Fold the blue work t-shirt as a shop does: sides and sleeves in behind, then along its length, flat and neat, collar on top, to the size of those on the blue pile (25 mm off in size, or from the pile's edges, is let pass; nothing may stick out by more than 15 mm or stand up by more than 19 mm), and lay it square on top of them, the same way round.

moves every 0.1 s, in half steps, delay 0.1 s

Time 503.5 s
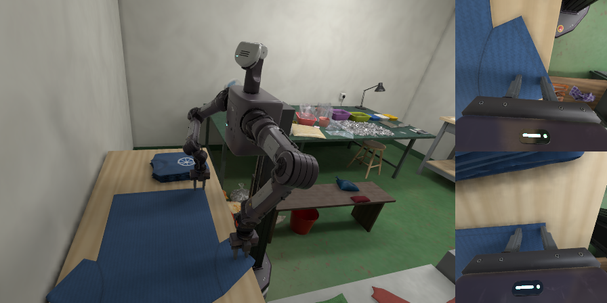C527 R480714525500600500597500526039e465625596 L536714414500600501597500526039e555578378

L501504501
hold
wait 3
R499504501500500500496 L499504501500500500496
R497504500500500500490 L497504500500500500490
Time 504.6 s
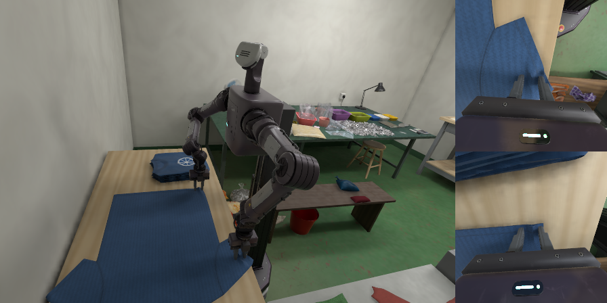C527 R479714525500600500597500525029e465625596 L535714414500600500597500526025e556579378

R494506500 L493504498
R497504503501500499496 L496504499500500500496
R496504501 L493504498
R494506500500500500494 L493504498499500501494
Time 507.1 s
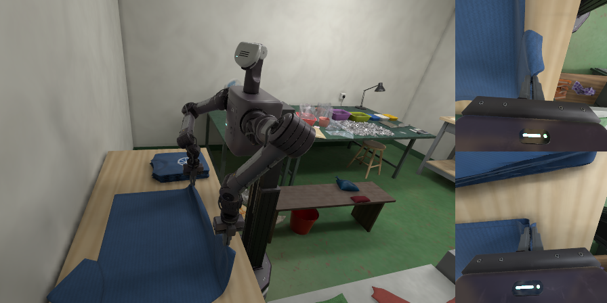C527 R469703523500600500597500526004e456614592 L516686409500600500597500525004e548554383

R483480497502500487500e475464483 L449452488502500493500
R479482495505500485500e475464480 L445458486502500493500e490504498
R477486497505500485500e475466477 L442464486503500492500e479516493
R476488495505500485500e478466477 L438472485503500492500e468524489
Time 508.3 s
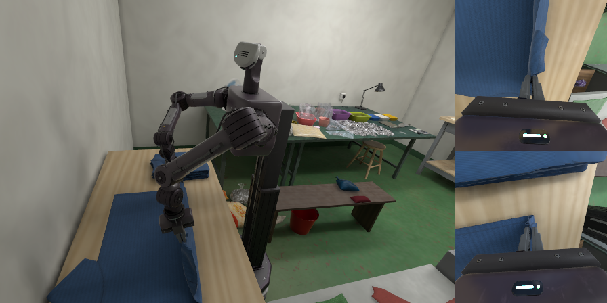C527 R453699518534594509591465524004e444596574 L474678398519598505595480525003e515556388

R487506498503500492500e496498470 L466518494501500496500
Re498500480 L482508498
L496500501
hold
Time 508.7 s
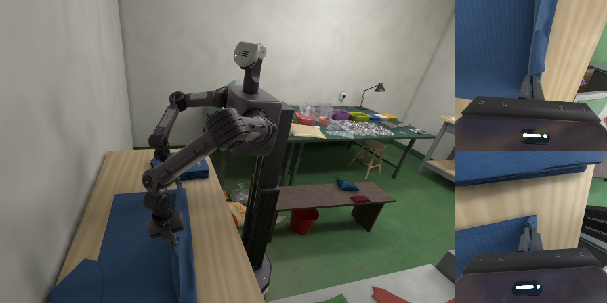C527 R451700518538592510589461523004e443596571 L469680396521598506594478525003e509558390

hold
hold
hold
R500500503
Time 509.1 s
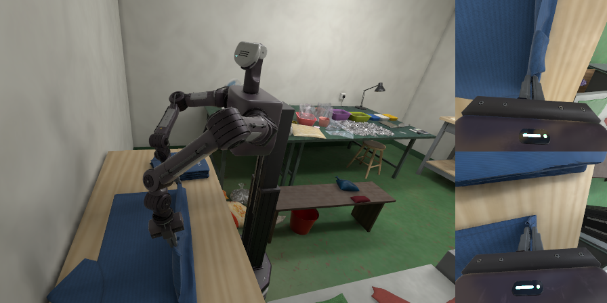C527 R452700518537592510589461523004e443596571 L469680396521598506594478525003e509558390

R500500503 L503498503
hold
hold
hold
hold
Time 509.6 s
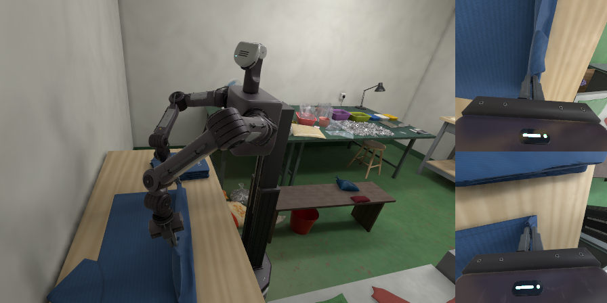C527 R451700518537592510589461523004e443596571 L469680397521598506594478525003e509558390

hold
R497502503500500494500 L489506500500500497500
R493506501500500492500 L477516497500500494500
R487510498502500490500 L469528494502500493500
R486514500503500489500e497504453 L463532494501500496500e431514547
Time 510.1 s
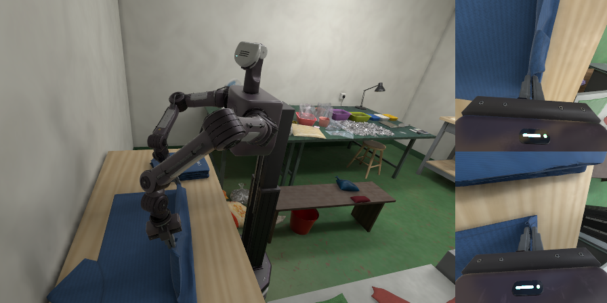C527 R450701518541591510588458523004e443597567 L466683396524597506594475525003e502561393

R489516500504500487500e498502443 L476522495500500497500e440498550
R487512498503500489500e501506446 L492504500e471494528
R494506500502500493500
hold
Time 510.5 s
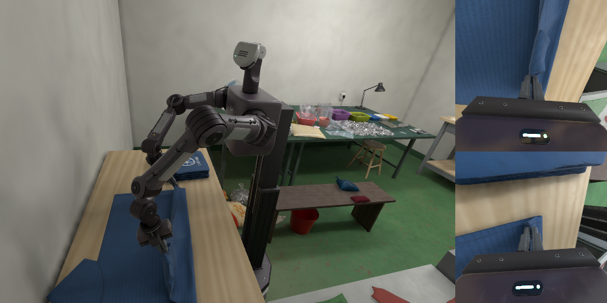C527 R447704517549586513583449522004e443597559 L461687395526596507593473525003e495560399

hold
hold
hold
L501498501
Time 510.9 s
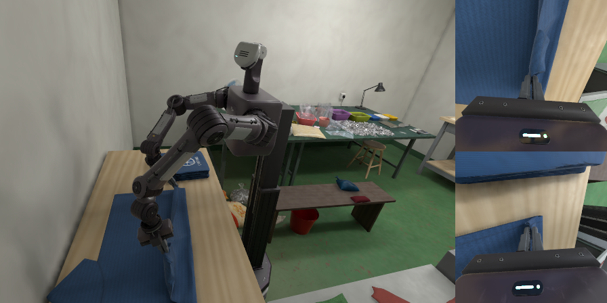C527 R447704517549586513583449522004e443597558 L462687395526596507593473525003e495560399

hold
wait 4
R503498503
hold
Re499504496 Le497506503
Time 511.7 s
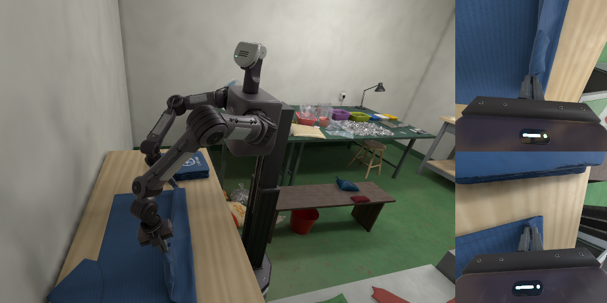C527 R447704517549586513583449522004e443597559 L462687394526596507593473525003e495560399

R503498503e499506499 L503496503e500508503
Re499508501 Le500510503
Re499510501 Le501510504
Re497512503 Le503512503
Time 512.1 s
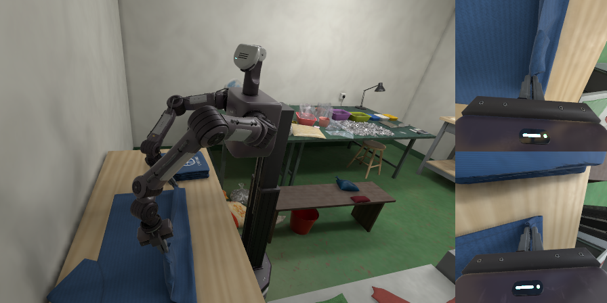C527 R447704517549586513583449522004e442599560 L462687395526596507593474525003e496561399

R503496503e497514506 L501496501e504514504
Re497516506 Le506516506
Re497518506 Le506518506
Re497518506 Le507518507
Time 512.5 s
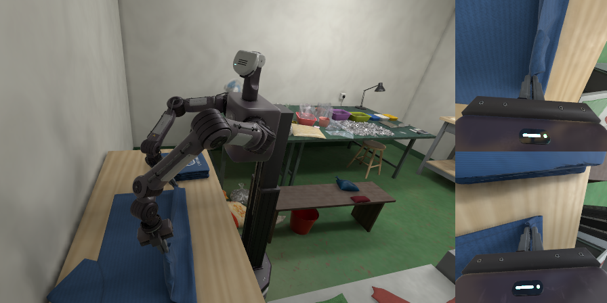C527 R447704517549586513583449522004e442602563 L462687394526596507593474525003e499564399

Re499520504 Le507518507
Re499520504 Le507518507
Re499518504 Le507520507
Re499520504 Le507522507
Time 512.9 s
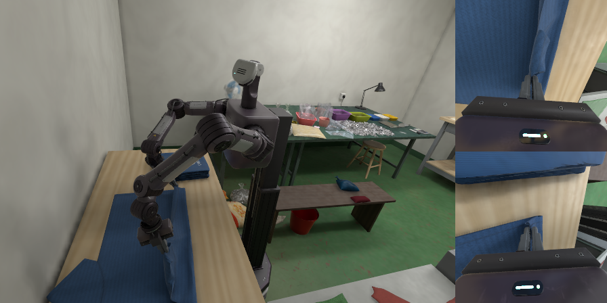C527 R447704517549586513583449522004e441606566 L462687394525596507593474525003e502567400

Re500520503 Le505520509
Re500518503 Le504520510
Re500520503 Le505522509
R501500501e501520501 Le507524507
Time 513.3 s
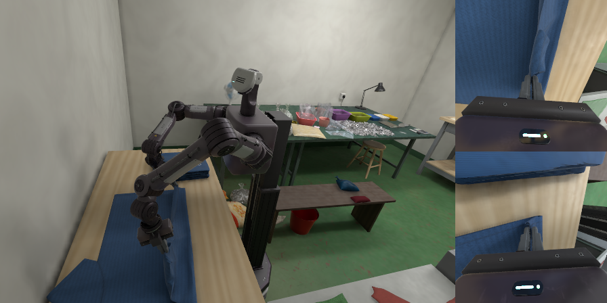C527 R447704517549586513583449522004e441610568 L462687394526596507593474525003e505571401

Re500518500 Le507526507
Re501514499 Le505524509
R503500503e501510499 Le501520507
Re501506496 L501500501e499518504
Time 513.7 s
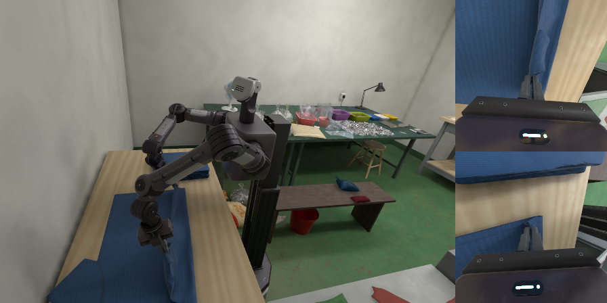C527 R447704517549586513583449522004e442613569 L462687395526596507593474525003e508575402

Re500504494 Le496516504
hold
Re500504494 Le496508504
hold
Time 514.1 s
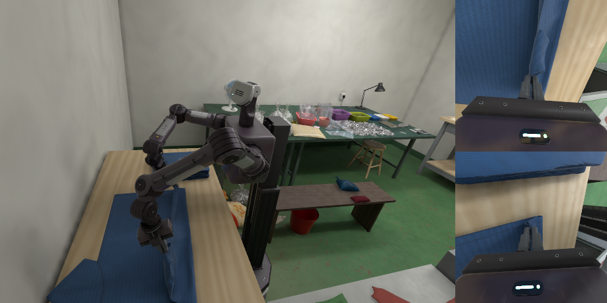C527 R447704517549586513583449522004e442613569 L461687394526596507593473525003e509577402

hold
hold
hold
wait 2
L503498503
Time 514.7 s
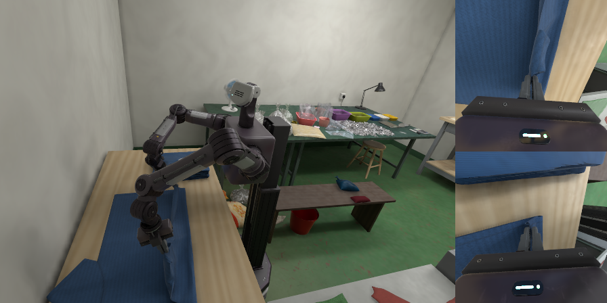C527 R447704517549586513583449522004e442613569 L462687394526596507593473525003e509577402

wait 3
R504500501502500493500e499494476 L487516498498500510500e500518483
R503502500505500485500e498490458 L472534494495500518500e505536468
R497508497505500482500 L469546491e486550471
R493516498503500483500 L470550492e464558482
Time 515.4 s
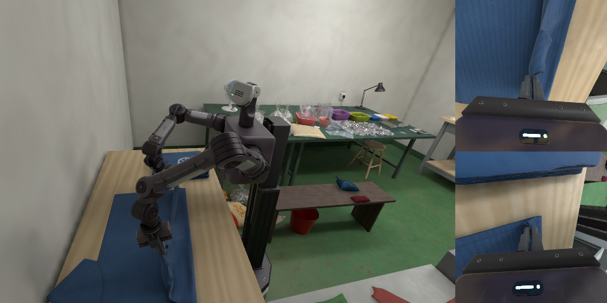C527 R447704517555582515579443521004e442613562 L458692394518598505595481525003e510583397

R493518501503500486500 L475550497500500497500e456556492
R494518503503500489500 L479546498501500496500
R496516501502500490500 L487540498
R500512500502500490500 L492534500
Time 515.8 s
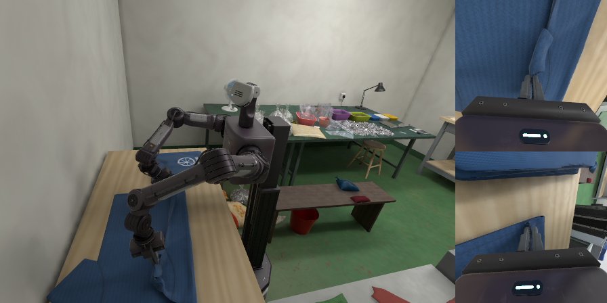C527 R445708516564575516573434519004e442615553 L452703392520598506594479525003e502593397

R501510501503498492500 L494528500499500499500
R501510501e508504459 L499524501500500497500
R501508501501500496500e503502469 L499520501
R503504503e505502473 L500512503
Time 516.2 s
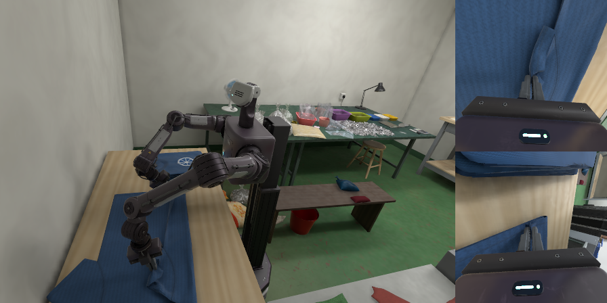C527 R444711516567572518569430518004e443616545 L451710392522597506594478525003e498597398

Re502502482 L501504501
L501500501
R504500504499500499500
hold
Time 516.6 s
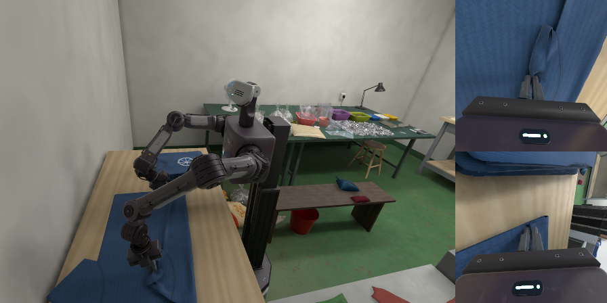C527 R444711516568571518568429518004e444616544 L450711392521597506594478525003e498597398

R503500503
hold
hold
hold
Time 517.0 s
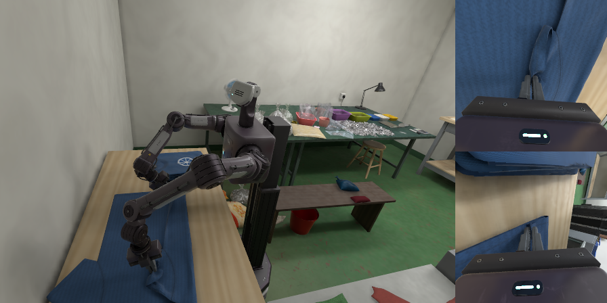C527 R444711516569571518568429518004e444616544 L450711392521597506594478525003e498597398

L514478506
L528458509
L541440511
L552430514
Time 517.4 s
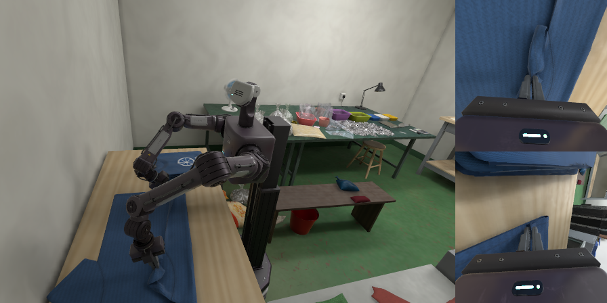C527 R444711516569570518568429518004e444616544 L455703393521598506594478525003e504591395

L565420518
L573420521
L573426521
L569438520
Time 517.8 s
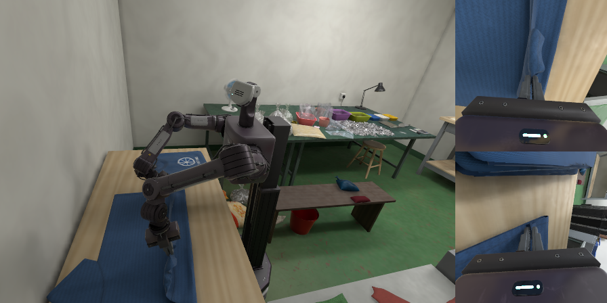C527 R444711516569571518568429518004e444616544 L470687397521598506594479525003e523582392

L561454517
L551472515500500497500
L534494509
L515510505
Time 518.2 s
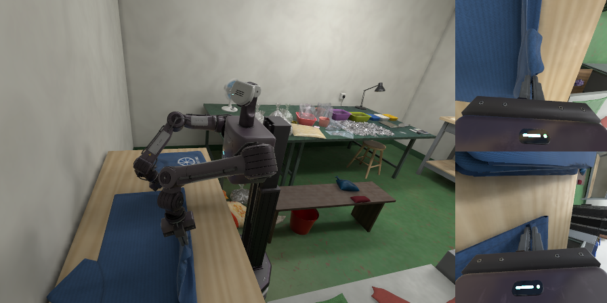C527 R444711516569571518568429518004e444616543 L480681400521598506594478525003e534581390

L494526500
L476536495
L458546491
L445556489
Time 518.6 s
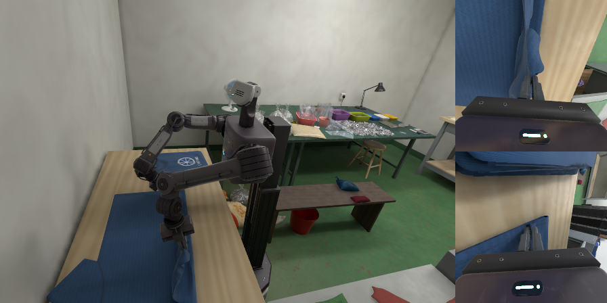C527 R444711516569571518568429518004e444616543 L476689398522597506594477525003e526583390

L439560486
L435560485
L437556486
L444550488
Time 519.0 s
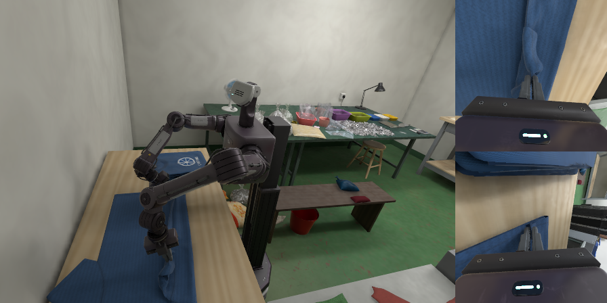C527 R444711516569571518568429518004e444616544 L462702394523597506594477525003e509589394

L452540491
L462532492
L472522494
L480514497
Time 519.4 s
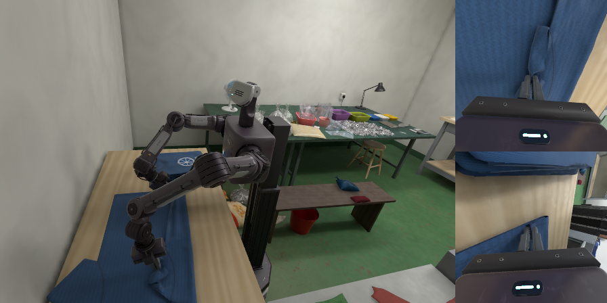C527 R444711516569571518568429518004e444616544 L453710392522597506594477525003e499595397

hold
hold
L501498501
hold
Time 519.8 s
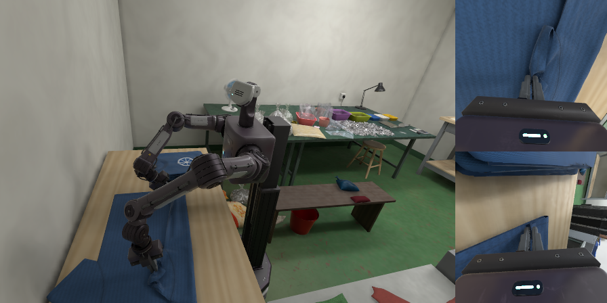C527 R444711516569571518568429518004e444616544 L451711392522597506594477525003e498596397

R504500504500500500511 L501498501500500500511
R507496504 L497496500
R507492504500500500524e503490494 L493496498500500500526
R504490504e503482494 L489494500
R503490503500500500527 L487494498500500500536
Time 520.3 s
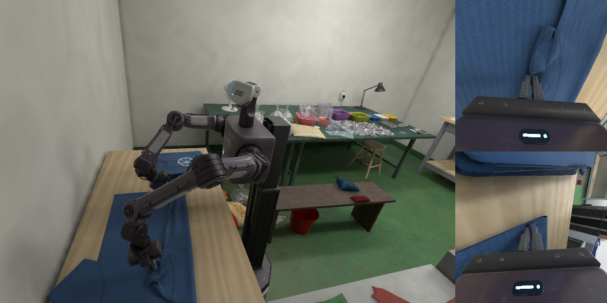C527 R445710516569571518568429518014e444613545 L450711391522597506594477525011e497597398

R499492501 L490494498
R496498501 L492496500
L496498501
hold
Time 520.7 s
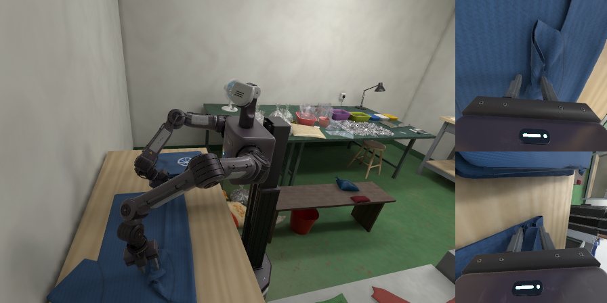C527 R444709516569570518568429518034e444612543 L447710391522597506594477525039e495597400

hold
hold
hold
hold
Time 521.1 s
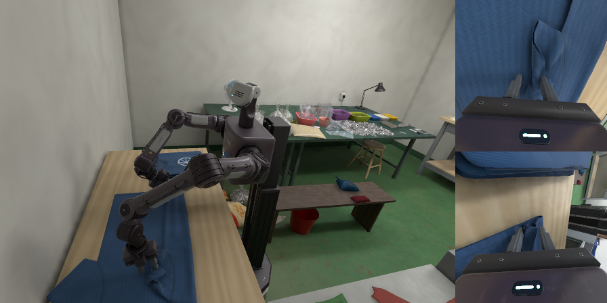C527 R444709516569570518568429518034e444612544 L447710391522597506594477525039e496597400

L503498503
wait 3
R501496504497500514500e497478531 L500500500497500508500
R500492503492500527500 L497502500495500515500
R499492501491500534500 L494500500495500518500
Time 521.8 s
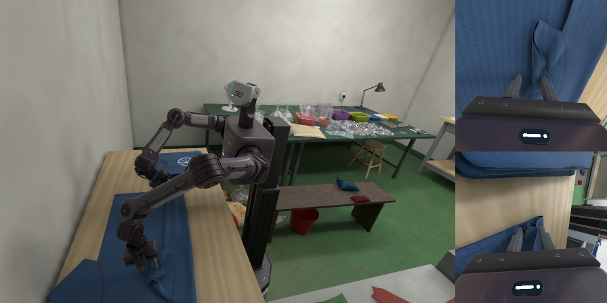C527 R444708516564575517573434519035e443608552 L447710390518598505595481525039e499597397

R496498501491500534500 L492502497495500518500
R493502498489500535500 L486502494495500518500
R490504498489500535500 L480500491494500517500
R486504497491500537500 L475498491494500517500
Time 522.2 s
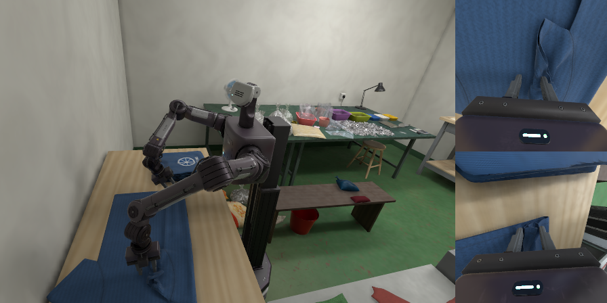C527 R442708516542590511587457523035e444604567 L444711389505600502597495526040e504596393

R482506498491500537500 L472498491495500518500
R477506497489500535500 L470498490495500518500
R476504495491500534500 L469496488495500518500
R473504495491500531500 L468496489495500515500
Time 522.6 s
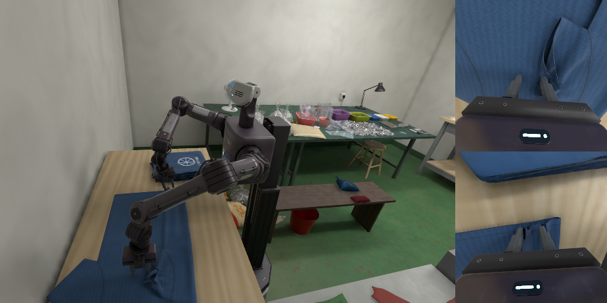C527 R438710514516599504595484525035e445602574 L438711387492600498596509526040e507597391

R470502495492500527500e503494506 L466496491495500515500
R468500495495500521500e501492499 L466496494495500515500
R469500494495500515500e500498494 L468496492497500514500
R470498495497500511500 L468494492497500511500
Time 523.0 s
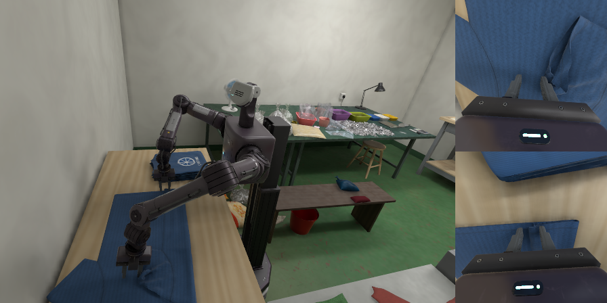C527 R431710513498600499597503526035e445601575 L430711384480598495595520525039e507599391

R469494497 L469490494497500508500
R470484495 L472482497498500507500
R476474495 L475472497497500506500
R480464497 L480456497
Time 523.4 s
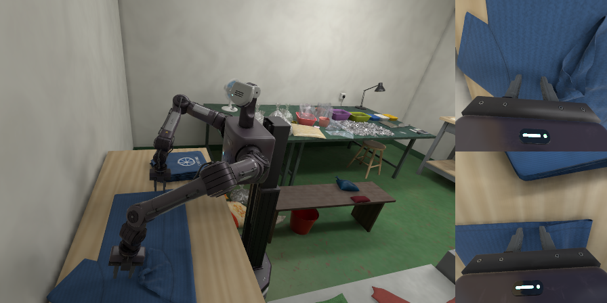C527 R424708511494600499596506526035e446600574 L423708382474596493593526525039e505598392

R483456497500500497500 L487446498
R487450498 L493440498
R492448500501500496500 L497444500
R497466503 L500466503
